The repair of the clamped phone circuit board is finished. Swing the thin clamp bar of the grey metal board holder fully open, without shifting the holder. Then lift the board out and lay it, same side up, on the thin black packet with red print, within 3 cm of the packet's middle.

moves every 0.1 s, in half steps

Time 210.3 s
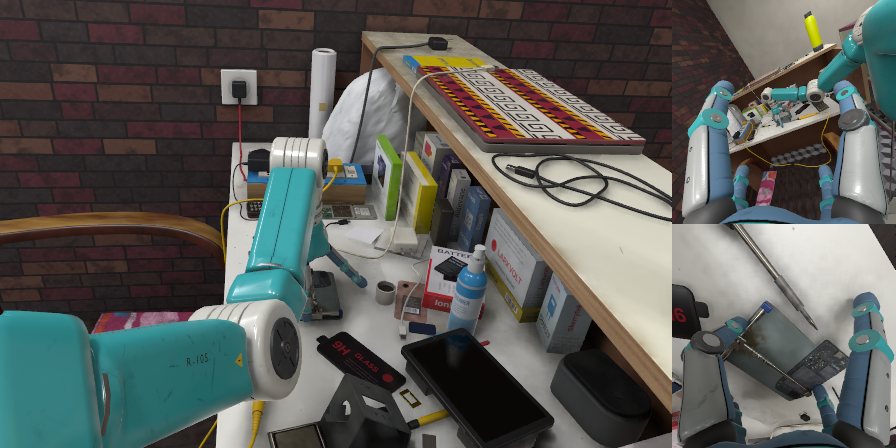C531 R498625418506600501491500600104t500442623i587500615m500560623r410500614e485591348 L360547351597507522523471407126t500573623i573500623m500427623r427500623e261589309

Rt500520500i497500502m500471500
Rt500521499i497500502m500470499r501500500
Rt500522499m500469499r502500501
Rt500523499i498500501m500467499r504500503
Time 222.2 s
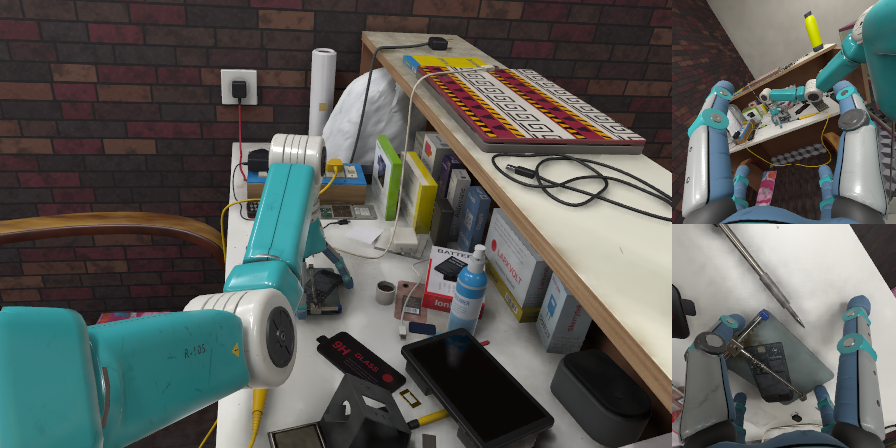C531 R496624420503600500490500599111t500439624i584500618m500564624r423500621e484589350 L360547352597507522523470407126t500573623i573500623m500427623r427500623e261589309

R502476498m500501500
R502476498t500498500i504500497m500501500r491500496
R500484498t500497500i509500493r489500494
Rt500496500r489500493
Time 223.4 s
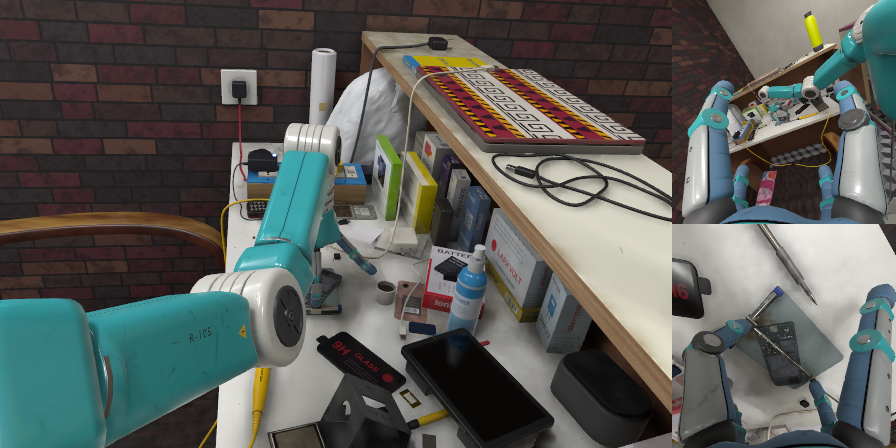C531 R502621422504600500490501599092t500446623i596500609m500552623r408500612e486584353 L360547352597507522523470407126t500573623i573500623m500427623r427500623e261589309

R525498509t500497500m500497500
Rt500503501i498500502m500487500r498500498
R504498499t500509500i495500504m500481498r501500501
R500504498t500504500i500500499m500502500r496500496
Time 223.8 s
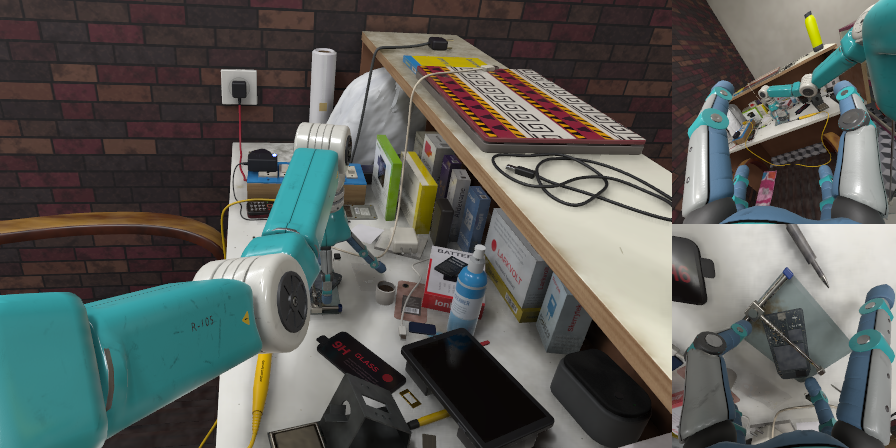C531 R505621423505600500490500599078t500450624i594500610m500541623r409500613e486581354 L360547352597507522523470407126t500573623i573500623m500427623r427500623e261589309

R500508498i502500498r497500497
R498510498
R500508500r497500497
R500504498
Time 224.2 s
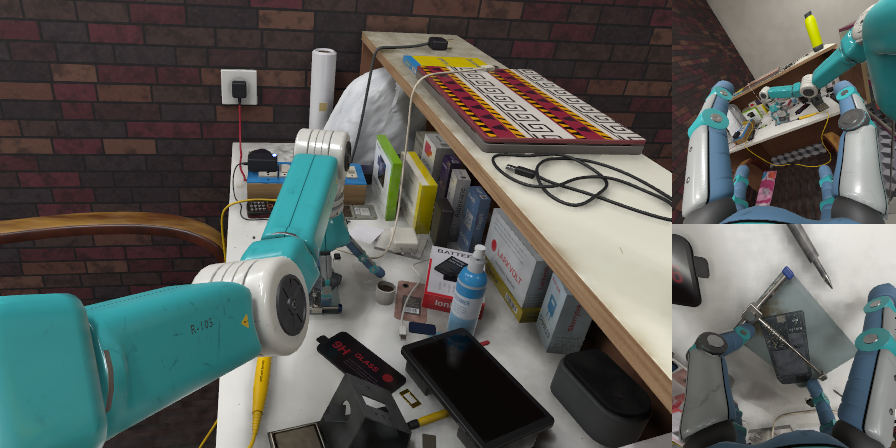C531 R505624423505600500490500599084t500451623i596500608m500549623r409500613e486582354 L360547352597507522523470407126t500573623i573500623m500427623r427500623e261589309

R500502498
R500504498
R500504498
Rt500497499
hold
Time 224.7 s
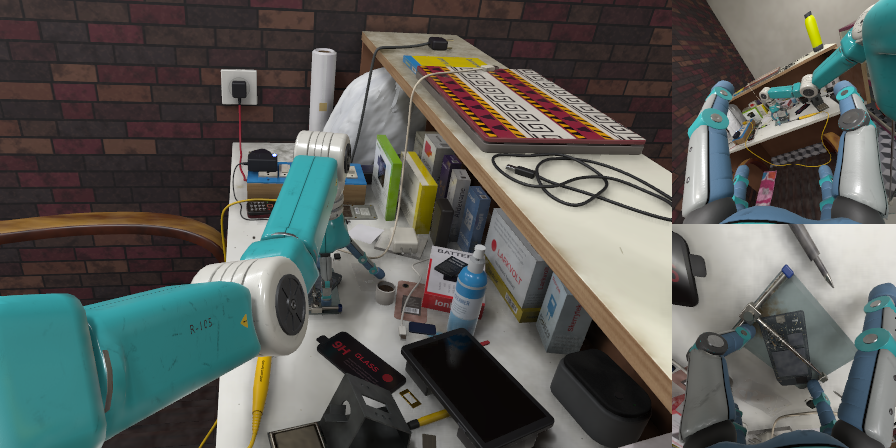C531 R505624424505600501490500599084t500452623i597500608m500549623r409500613e486582353 L360547351597507522523470407126t500573623i573500623m500427623r427500623e261589309

hold
Rt500497500
Rt500496500
R498502498t500506501m500493501r494500495
R498502500500498500500t500511500m500488500
R498502502t500511500
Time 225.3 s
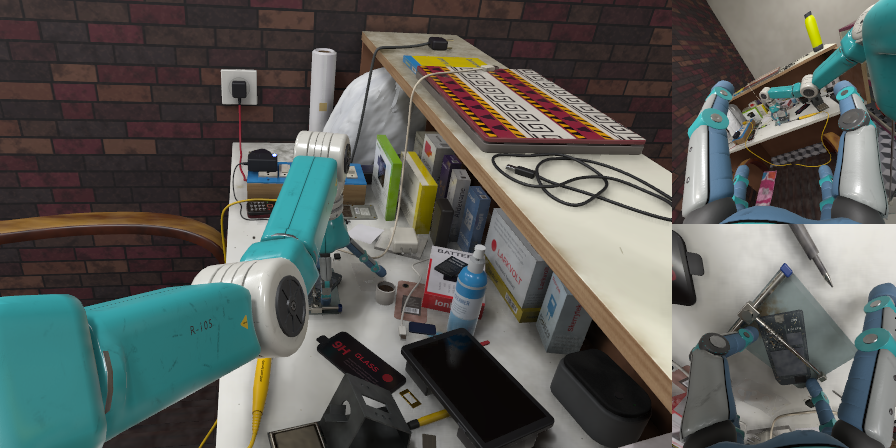C531 R505624424505600502489499599074t500458623i597500608m500546623r405500610e486582353 L360547351597507522523470407126t500573623i573500623m500427623r427500623e261589309

R498502502t500501500i499500501m500495500r498500498
R498502502t500501500i497500503m500491499r501500501
R496502500t500504499i495500504m500486498r504500504
R496502501t500506499i495500504r505500504
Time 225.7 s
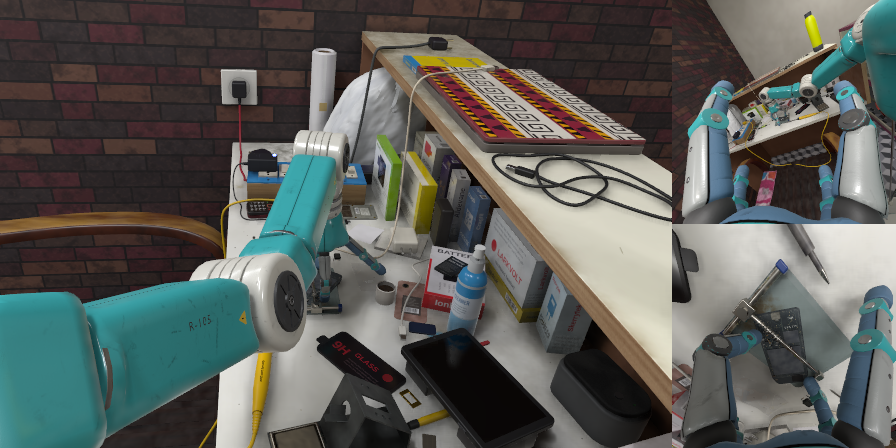C531 R505624425505600502489499599069t500460623i593500611m500542623r406500611e486581354 L360547352597507522523470407126t500573623i573500623m500427623r427500623e261589309

Ri495500504r505500504
R498500502498500500500i495500504r505500504
R498500502i495500504r505500504
R498500502i494500504r506500504
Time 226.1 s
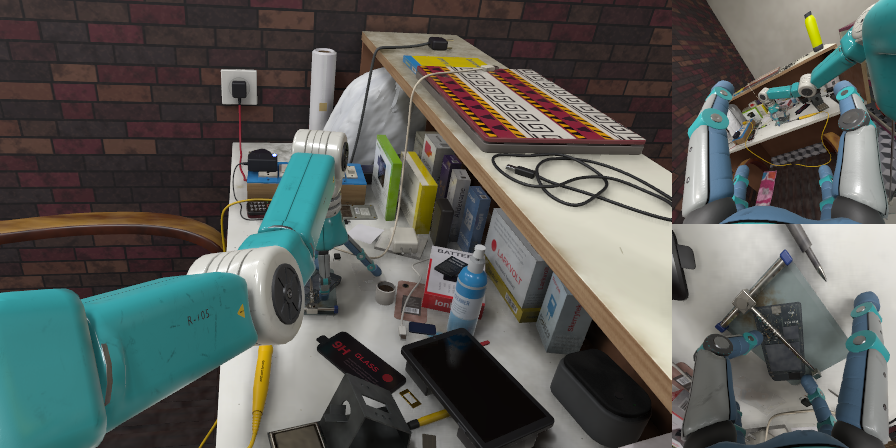C531 R504625426505600501489500599062t500461623i588500615m500537622r412500615e485580355 L360547352597507522523470407126t500573623i573500623m500427623r427500623e261589309

Ri494500504
Ri495500503
Ri495500503r504500502
R498500498r505500503
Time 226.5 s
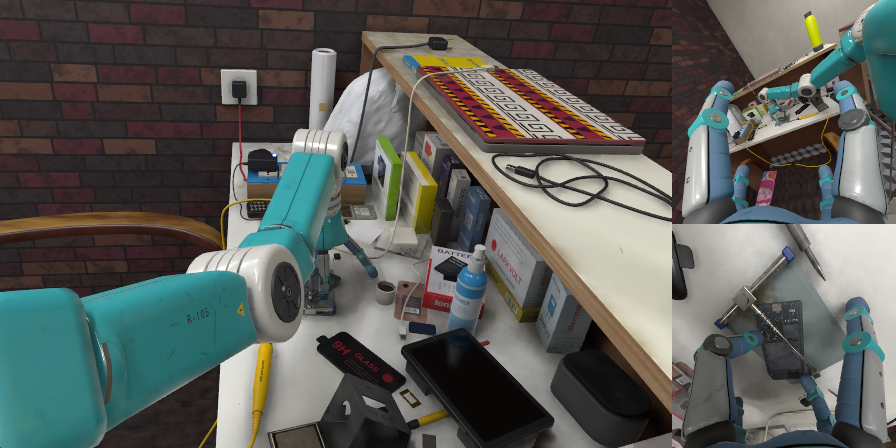C531 R504625426505600501489500599060t500462623i582500619m500536622r417500618e485580355 L360547352597507522523470407126t500573623i573500623m500427623r427500623e261589309

Ri498500501m500495499r503500502
Rt500501500i505500497m500499500r496500498
Rt500498500i512500491m500504501r490500493
Rt500496500i514500490m500506501r490500493
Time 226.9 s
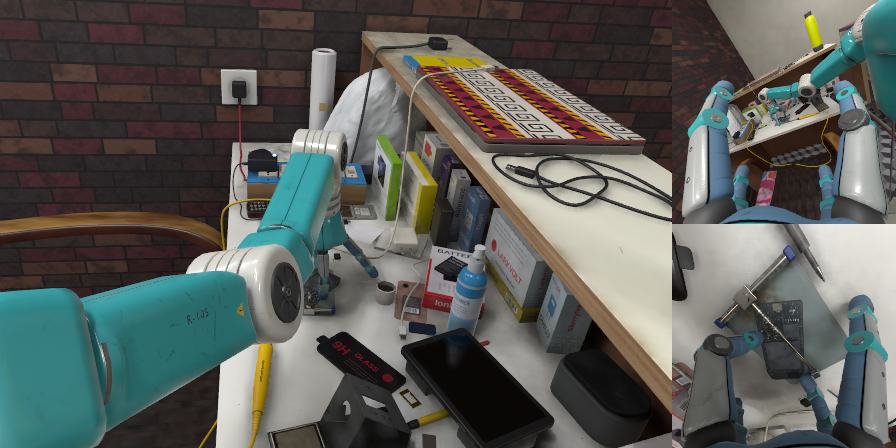C531 R504625426505600501489500599061t500462623i587500615m500536622r413500616e485580355 L360547351597507522523470407126t500573623i573500623m500427623r427500623e261589309

Rt500496501m500507502
Ri507500495m500508502r492500493
Rm500508501r494500495
Rm500508501
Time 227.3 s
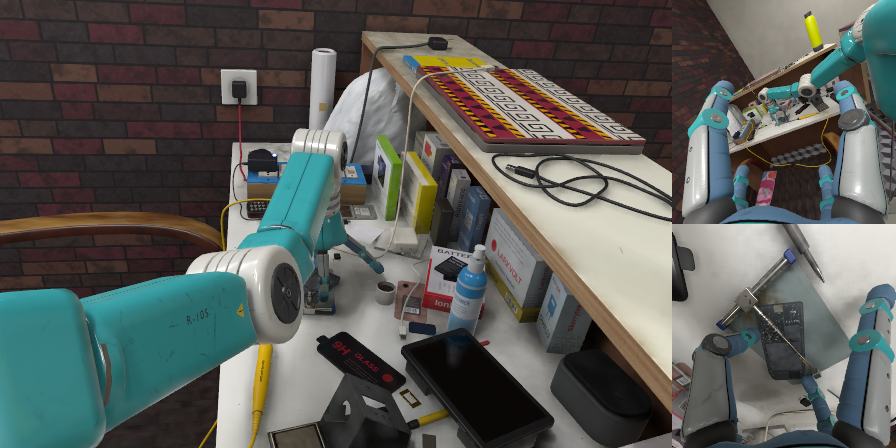C531 R504624426505600501489500599067t500458624i596500609m500539623r405500609e485580355 L360547351597507522523471407126t500573623i573500623m500427623r427500623e261589309

R500500500m500508501
R500494500m500508501
R500488500
R500478498
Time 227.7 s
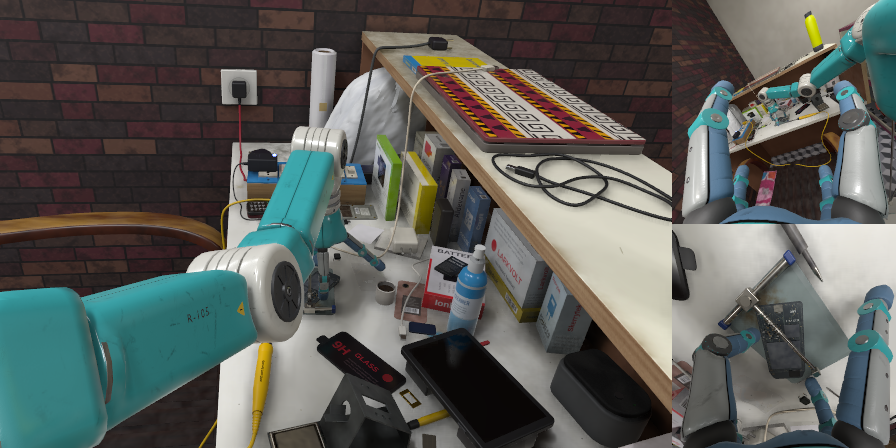C531 R504623426505600501489500599075t500458624i595500610m500546624r404500608e485579355 L360547352597507522523470407126t500573623i573500623m500427623r427500623e261589309

R492474497m500498500
R474482499504502500500m500496500
R458494499506502501500m500495500
R452498498506502501500
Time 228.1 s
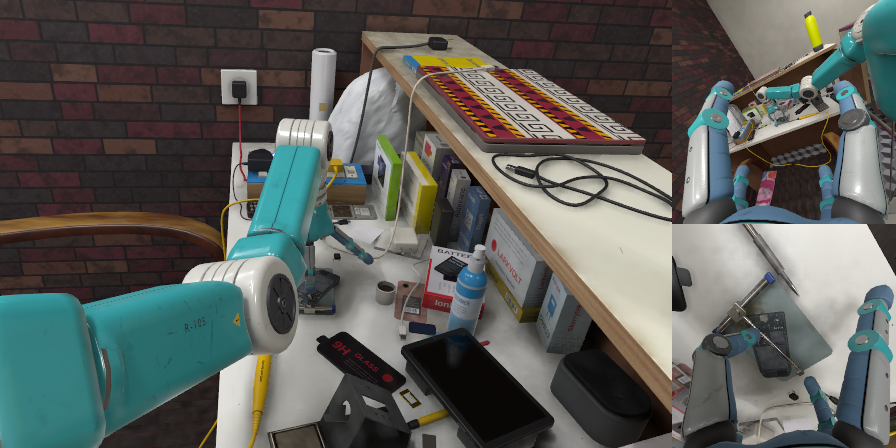C531 R498621426505600503490497599071t500458624i595500610m500543624r404500608e484582354 L360547352597507522523470407126t500573623i573500623m500427623r427500623e261589309

R450496498506502501500
R450496500508502501500
R458500499506502501500
R480506498
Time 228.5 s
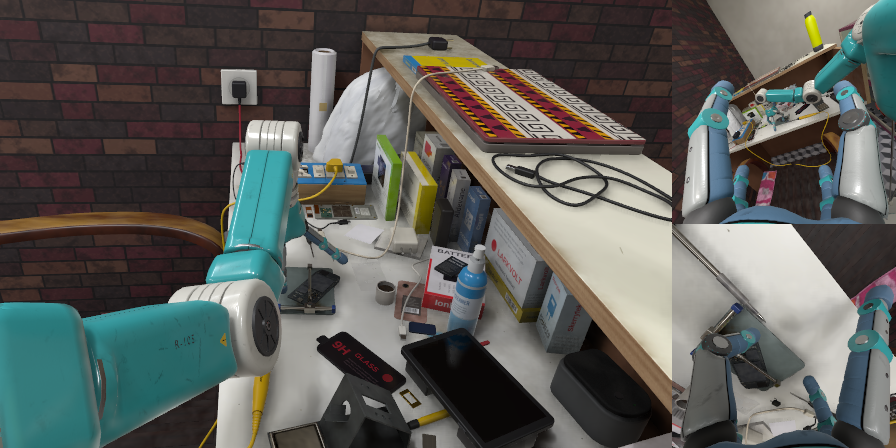C531 R488621426505600508491493599070t500458624i595500610m500542624r404500608e480588352 L360547352597507522523470407126t500573623i573500623m500427623r427500623e261589309

R494510499
R500512498
R500510498
R502506498
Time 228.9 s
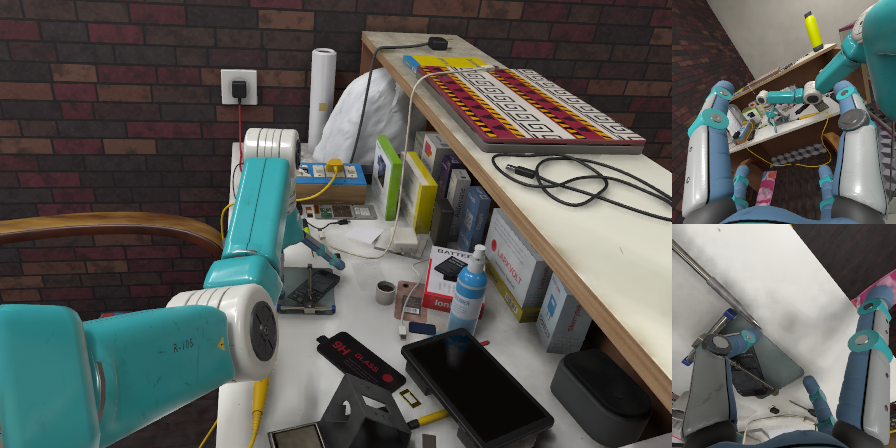C531 R488624426505600507491493599070t500458624i595500610m500542624r404500608e479589352 L360547352597507522523470407126t500573623i573500623m500427623r427500623e261589309

hold
R506498499
R510498499
R510498499t500500499
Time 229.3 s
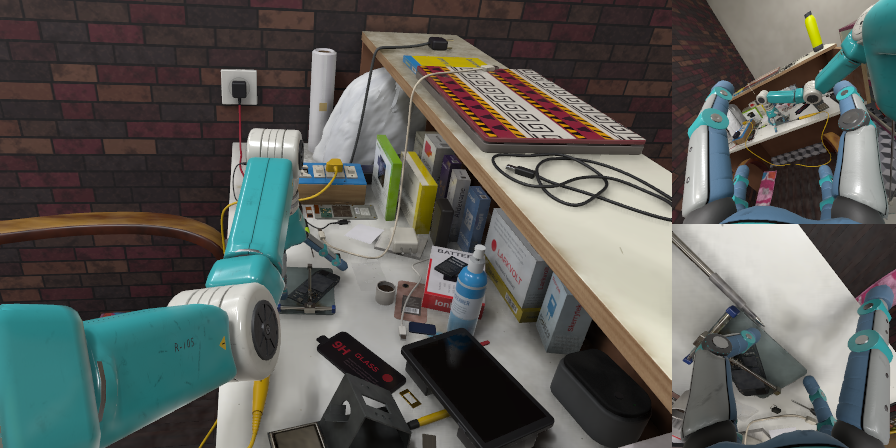C531 R489624426505600507491493599070t500458623i595500610m500542624r404500608e480589352 L360547352597507522523470407126t500573623i573500623m500427623r427500623e261589309

R510498499
R510498499
R506498499
R502498498
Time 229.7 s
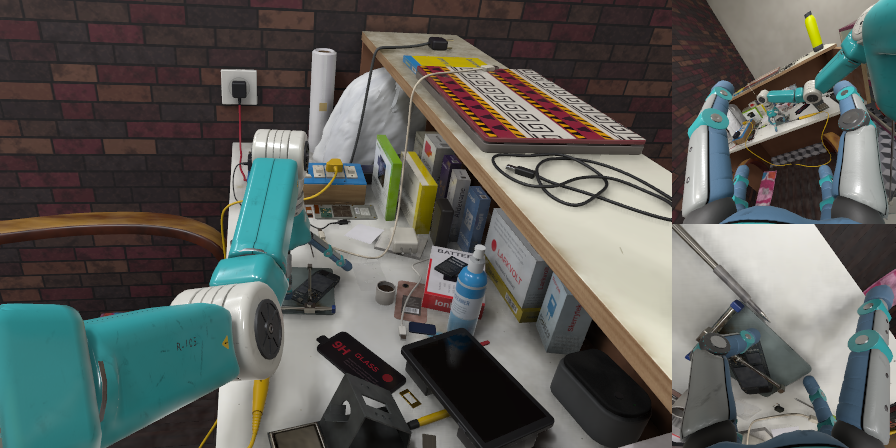C531 R491624426505600507491493599070t500458623i595500610m500542624r404500608e481589352 L360547352597507522523470407126t500573623i573500623m500427623r427500623e261589309

Rt500500501
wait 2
R496492500
R491486505
R496490520
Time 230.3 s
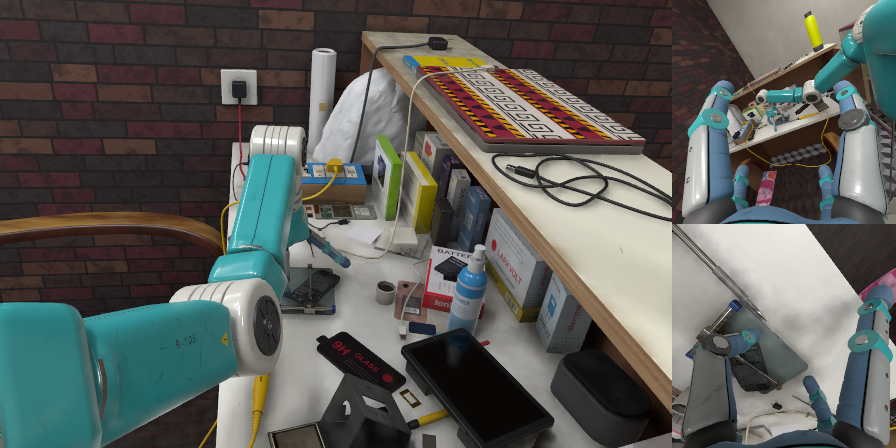C531 R490623427505600507491493599070t500458623i595500610m500542624r404500608e480588353 L360547352597507522523470407126t500573623i573500623m500427623r427500623e261589309

R503498529
R505502521
R505504507
R502502498
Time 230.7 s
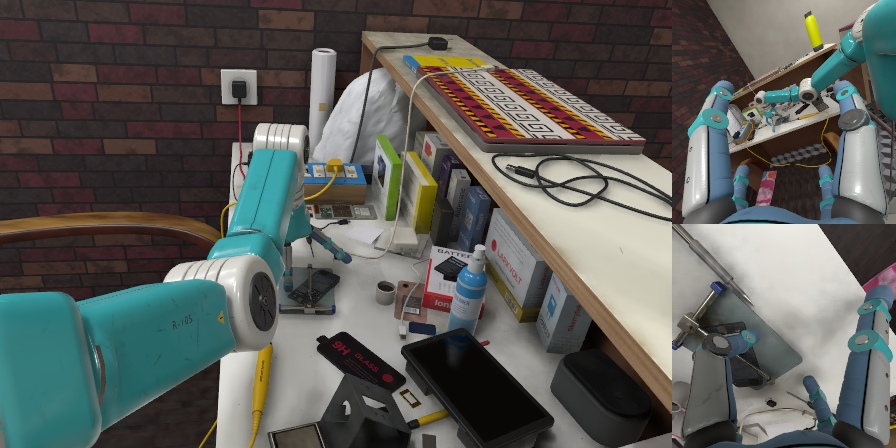C531 R491624430505600507491493599070t500458623i595500610m500542624r404500608e479583356 L360547352597507522523470407126t500573623i573500623m500427623r427500623e261589309

hold
R502498496
R507498495
R509498493
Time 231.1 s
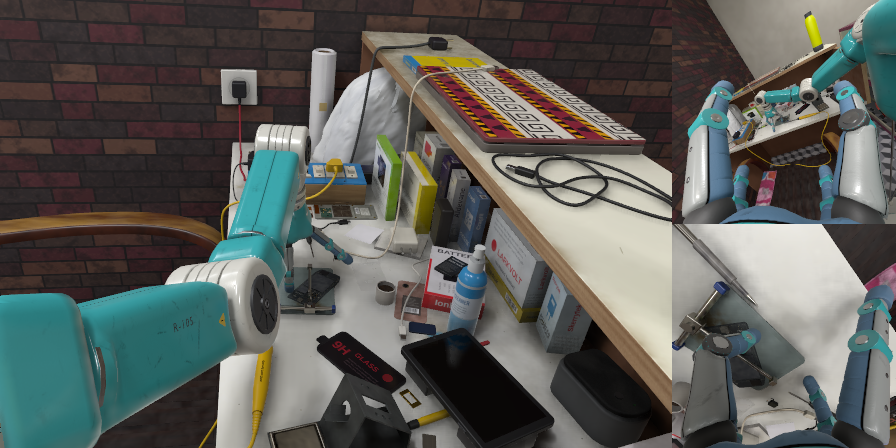C531 R491624430504600507491493599069t500459623i595500610m500542624r404500608e479584355 L360547352597507522523470407126t500573623i573500623m500427623r427500623e261589309

R511498493t500499499
R511498491
R509498493
R507498495t500498500
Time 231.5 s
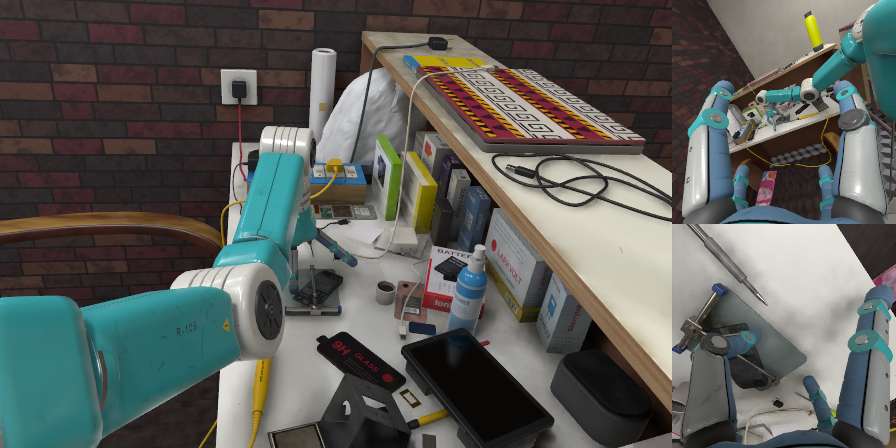C531 R493624429504600507492493599069t500459622i595500610m500542624r404500608e480585354 L360547352597507522523470407126t500573623i573500623m500427623r427500623e261589309

hold
Rt500498501
hold
R500496498t500503501m500496500
R500484500t500511500m500488499
R500472504500502500500t500512500m500488499
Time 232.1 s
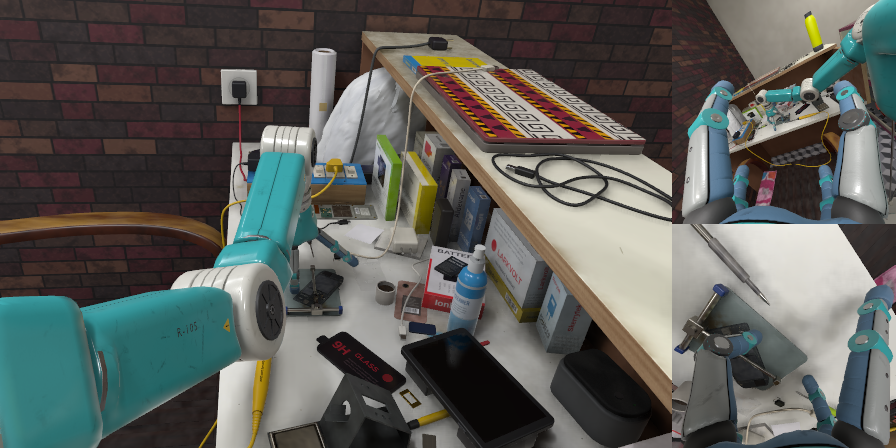C531 R493623429505600507492493599062t500462623i595500610m500538624r404500608e481584355 L360547352597507522523470407126t500573623i573500623m500427623r427500623e261589309

R500474504502516500500t500512500m500487500
R502486502504530500500t500512500m500488500
R504494502504536500500t500512500m500488500
R506494503504538500500t500512500m500487500
